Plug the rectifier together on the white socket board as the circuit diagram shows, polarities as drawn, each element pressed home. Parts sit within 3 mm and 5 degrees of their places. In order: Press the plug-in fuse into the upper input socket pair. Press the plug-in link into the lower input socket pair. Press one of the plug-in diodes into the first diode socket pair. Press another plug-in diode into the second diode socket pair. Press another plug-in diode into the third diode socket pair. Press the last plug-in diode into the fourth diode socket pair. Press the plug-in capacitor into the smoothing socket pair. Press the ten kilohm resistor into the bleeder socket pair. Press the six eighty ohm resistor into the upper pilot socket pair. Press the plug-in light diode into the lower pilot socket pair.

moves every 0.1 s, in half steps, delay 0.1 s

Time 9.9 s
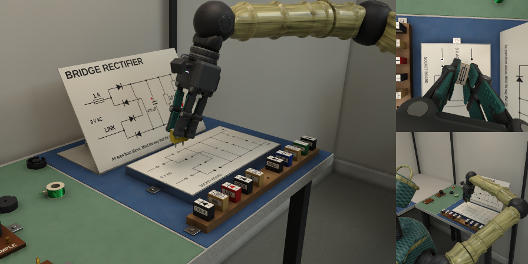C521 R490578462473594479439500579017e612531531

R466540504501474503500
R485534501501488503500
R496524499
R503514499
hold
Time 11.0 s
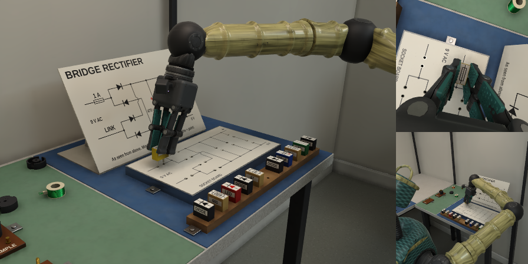C521 R482589463477594473423500564017e605540528

R500514500
R501518498
R500522500
R500524500
R500526500
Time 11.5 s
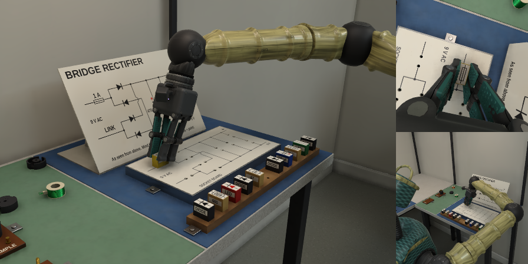C521 R482593463477593473423499564017e605542528

R500532500
R498536499
hold
hold
R498524499
R498512499
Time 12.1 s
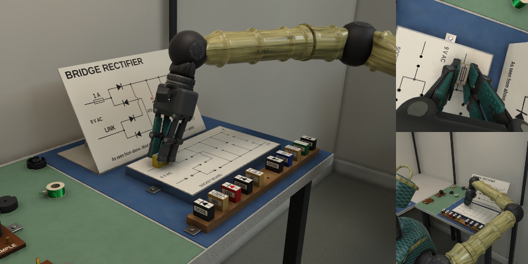C521 R482593463476593473423499564017e605543528

R498504499501498498500
R500498500
hold
R500498500
hold
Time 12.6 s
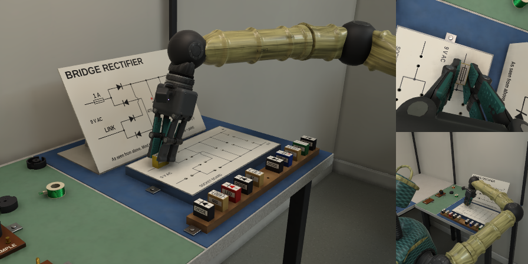C521 R482593463477594474423499564017e605542528

hold
R500498500500500500512
hold
R500498500
hold
R501498498
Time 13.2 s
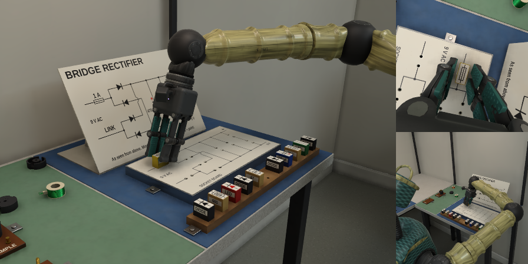C521 R482593463477594474423499564029e605542528

R501496498
R500494500
R500488500
R500478500
R500464500
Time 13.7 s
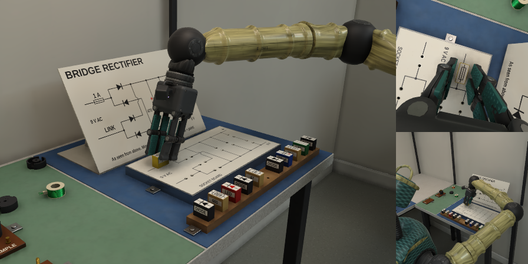C521 R482591463477594474423499564029e605541528

R508458501500504500500
R522464504500512500500
R549474512500524500500e544480530
R578484519501540498500
R603492527501554498500
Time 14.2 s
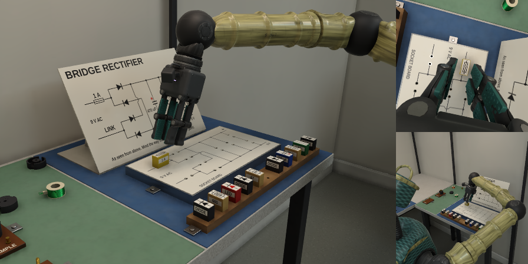C521 R487582465475594476430499571029e610535531

R618494528501562498500
R622496528498564499500
R622498529499564497500e602464537
R621500531500566496500e594468530
R621500531501566496500e589470524
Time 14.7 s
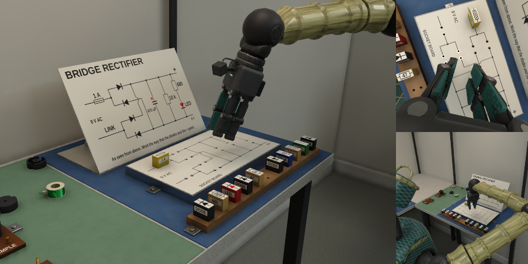C521 R515581472466594491474500597029e638524544

R622502529501564498500
R620504529499564497500
R614508531500564496500
R607516528501560496500
R586526522501548496500
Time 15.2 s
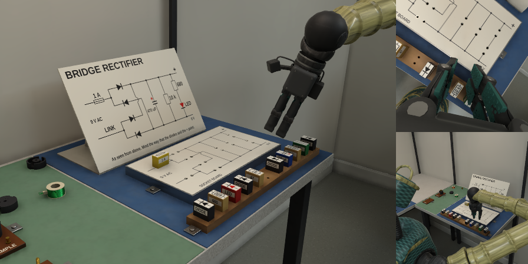C521 R552582481468594513541501591029e663517549

R559536514500532496500e525514507
R529542507500518496500
R509544504
R502534501
R500524500
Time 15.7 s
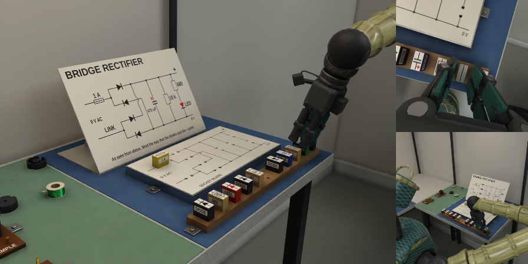C521 R566592485474594521564500577029e670520551

R500514500
hold
hold
hold
hold
R499500497500500500471
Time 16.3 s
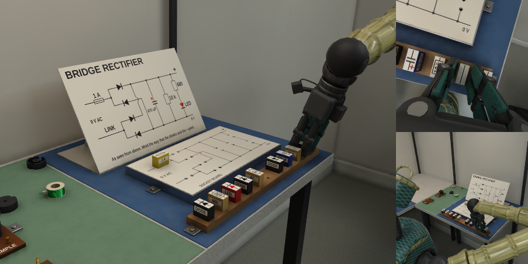C521 R566595485475594521564500577029e669521551

hold
hold
R500500500
R500496500
R500484500
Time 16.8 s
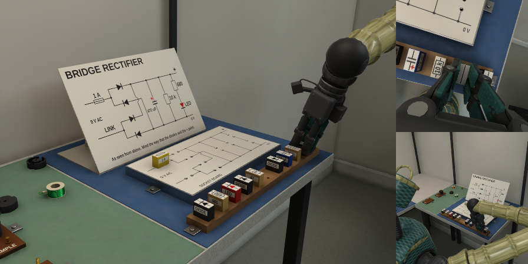C521 R566595485475594521563500577017e669521551

R498466499
R493446495502496501500
R483432489502488501500e499476491
R457436477500472500500
R432452465498456499500
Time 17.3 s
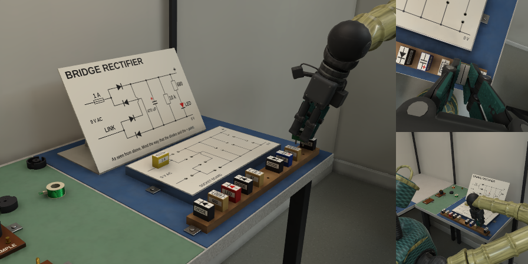C521 R564584484473594521560500580017e670516550

R410472455498442499500
R400488447500432500500e421510487
R397496445499430502500e415522487
R392500446499430502500e411530485
R392502446499428502500
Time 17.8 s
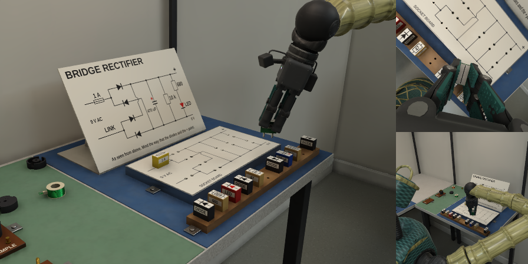C521 R540576471468595504509499600017e651516546

R392504446499428502500
R392508446499430504500
R395514445499430504500
R403524450499438502500e404554461
R420536458499448502500
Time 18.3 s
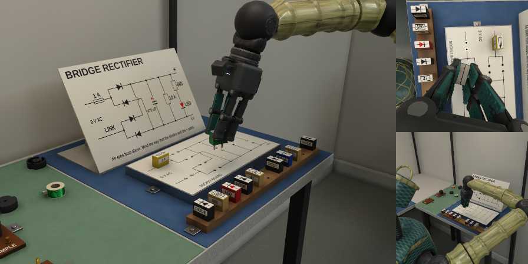C521 R511578456473595482444499583017e624525537

R448544474499466502500
R475542486499482502500
R491532495
R498522499
R500512500
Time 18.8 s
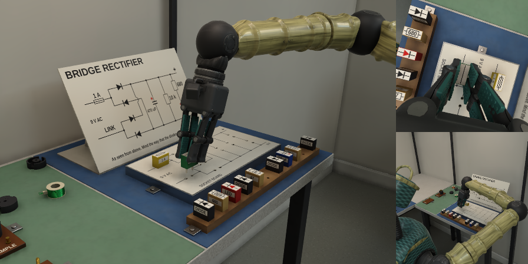C521 R498587450479594475423499564017e610536531

hold
hold
R500502500500498500500
R500506500
R500510500
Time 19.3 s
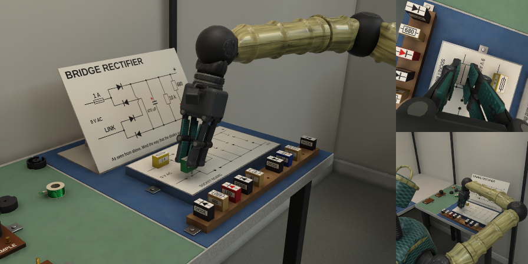C521 R498589450479594475423499563017e610537531

R501512498
R501516498
R500522500
R500524500
R500524500
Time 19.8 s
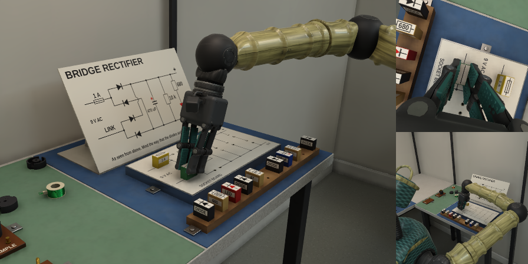C521 R498593450479594475423499563017e610539531

R500532500
R500536500
R500536500
R500534500
R500522500
R500510500
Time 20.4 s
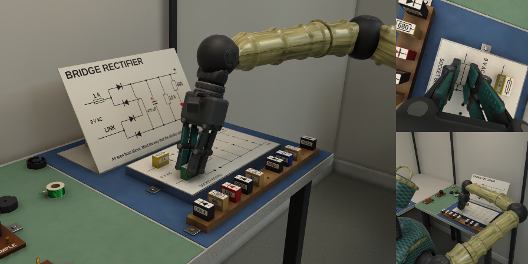C521 R498594450478594475423499564017e610539532

R500502500
R500498500
R500496500
hold
hold
R500500500500500500500
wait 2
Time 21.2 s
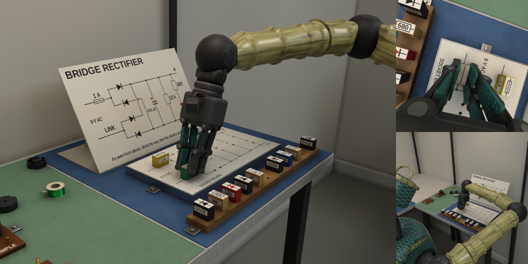C521 R498594449479595475423499563017e610538531

hold
R500498500500500500512
R500496500
hold
hold
R500498500
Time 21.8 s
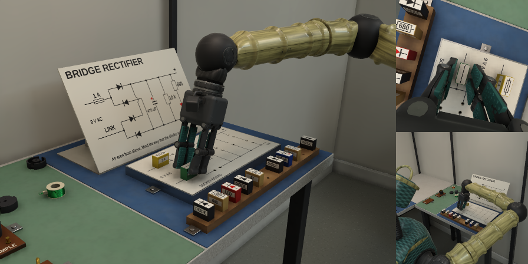C521 R498593450479595475423499564029e610538531

hold
R501494498
R501488498
R500480500
R502468501500502500500
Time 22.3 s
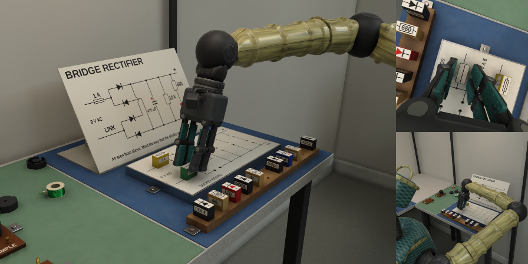C521 R498591450479595475423499563029e610537531

R512460502500510500500
R528462504500526500500
R546472509500542500500
R561484515500556500500
R571494516500566500500e560456523
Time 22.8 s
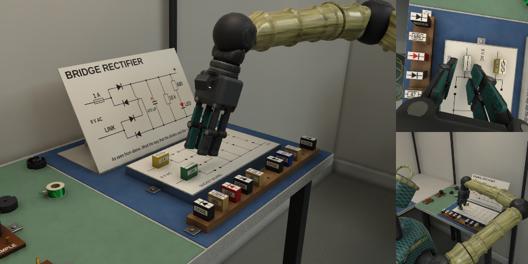C521 R505582451473594481441499581029e616529533

R575496516500570500500
R575498516500570500500
R575498516500570500500
R575500516498572499500
R573502515498572499500e533462498
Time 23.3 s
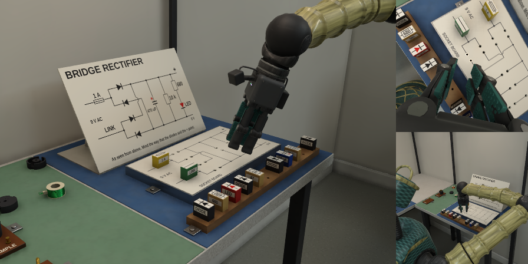C521 R526582456465594502503500600029e632515537

R572504515501570498500e522466493
R565512514501566498500
R553522512501554498500
R538534508501538498500
R522538504501522498500
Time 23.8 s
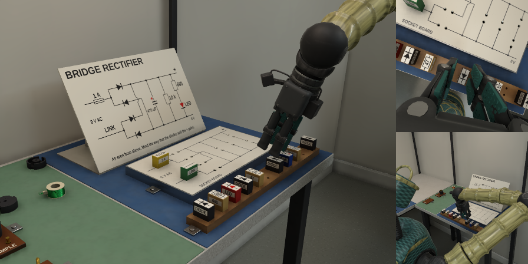C521 R543585460470594519555501583029e639507536

R508540501501510498500
R501536498
R501526498
R501516498
hold
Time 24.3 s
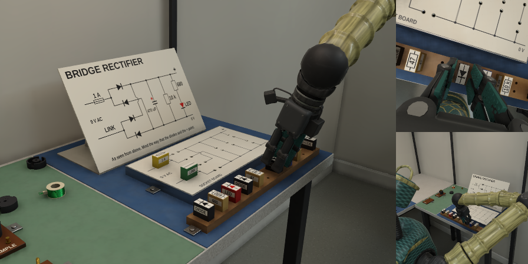C521 R546595460473594522564500577029e636509536

hold
hold
R500500500500500500471
hold
hold
hold
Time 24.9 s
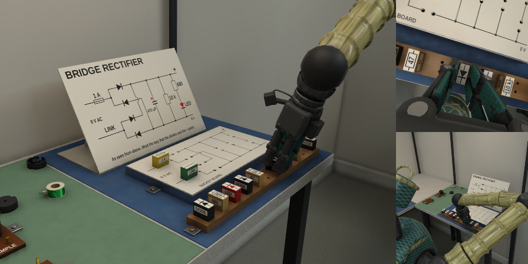C521 R546595460473594522564500577017e636509536

R500494500
R500478500e506496500
R497458501500498500500e513490501
R493440502500494500500e518480498
R479434505500484500500e520482499
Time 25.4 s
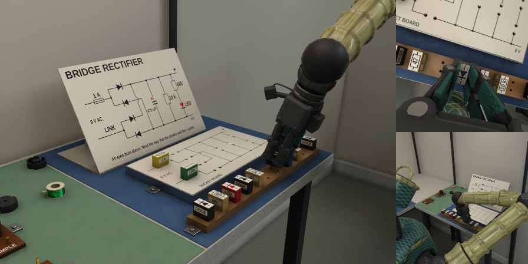C521 R545590461473594522563500577017e638508536

R458440514500466500500
R439458524500450500500
R425478529500440500500
R416494530499432502500
R411498530499430502500e480558518
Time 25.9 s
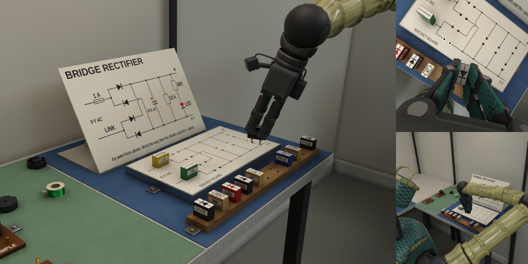C521 R533577465468594511531499595017e640509538

R411500532499428502500
R411502530499428502500
R411504530499430502500
R409508531501430503500
R412516528501432503500
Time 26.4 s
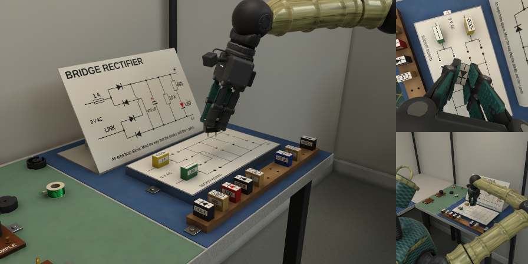C521 R508577474469594488465500594017e631524540

R424528524499440502500
R442538518499454502500
R464542510501472503500
R483536504501486503500
R496526500
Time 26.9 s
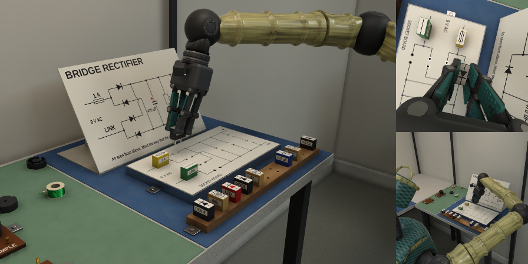C521 R490583480477594474426500567017e616537535

R500516500
hold
hold
hold
hold
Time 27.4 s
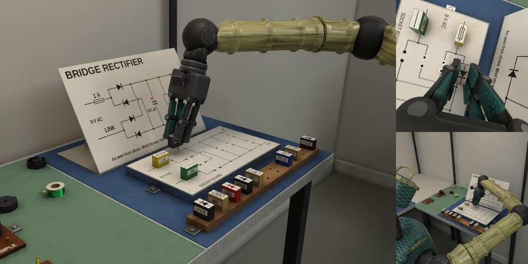C521 R489589480477594474423499564017e616540536

R499504497502498501500
R499508497
R500510500
R500512500e499512502
R500518500e497514501
R500522500e497512501
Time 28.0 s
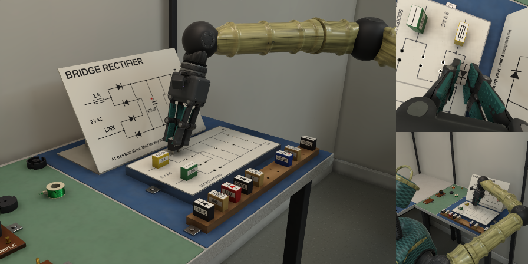C521 R489590480477594475423499564017e616541536

R501522498e497510501
R501524498e496510500
R500532500e496514500
R500534500e496516500
R500536500
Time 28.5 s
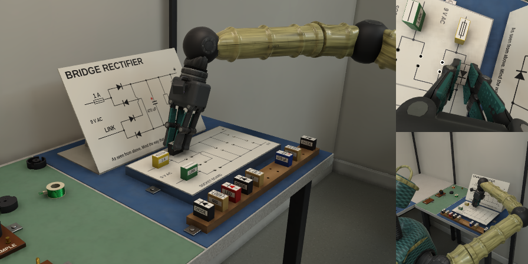C521 R489593480477594474423498564017e616542536

R500534500
R498522499
R498510499
R500504500
R500498500
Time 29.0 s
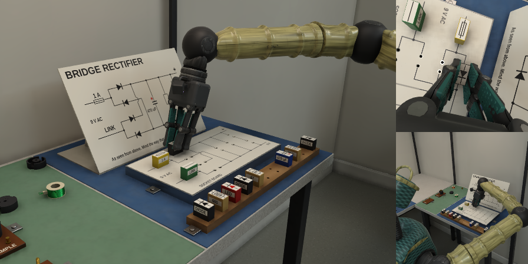C521 R489593480477594474423499564017e615543536

R500496500
hold
hold
R500496500500500500512
hold
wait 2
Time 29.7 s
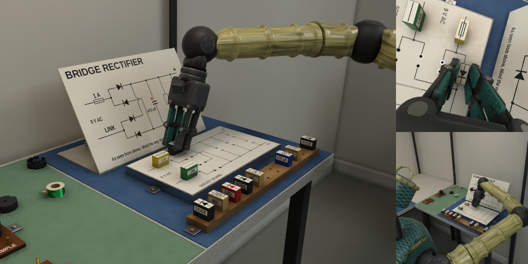C521 R489593480477594474423499564030e616542536

R501500498
R501498498
R500492500
R498486499
R499476497
R501464498
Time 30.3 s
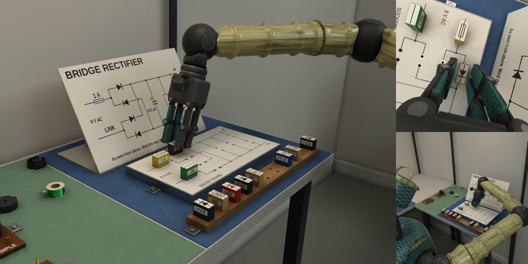C521 R489591480477594474423499564029e616541536

R502458494500504500500
R505464482500512500500
R511474461500524500500
R516486436500540500500
R521492418500554500500
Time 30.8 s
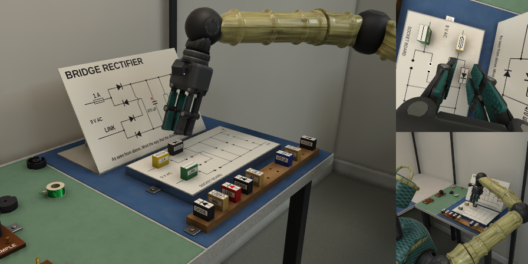C521 R490582476475594477430499571029e616535535

R524494411499560502500e493446478
R523496406499562502500e485446471
R523498406497562501500
R521498405497562501500
R523500402499564502500
